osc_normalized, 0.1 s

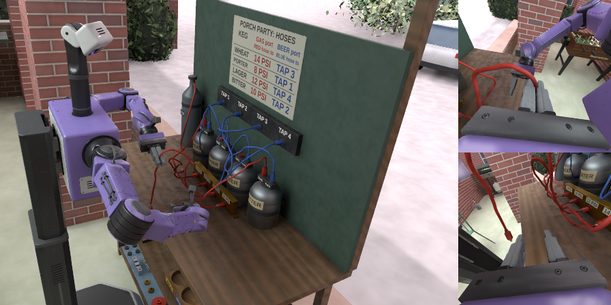R 323 -205 135, 10 92 -38, 99 -13 -4, 40. L 278 -133 300, -3 -90 -43, -100 4 0, 7. Base. Camera -166 -1292 984, 48 75 -45, 86 -50 8

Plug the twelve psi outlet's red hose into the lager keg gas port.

[0.000, 0.000, 0.000, 0.000, 0.000, 0.000, 0.14, 0.049, -0.006, 0.050, -0.007, -0.004, 0.009, 1.00, 0.000, 0.000, 0.000]
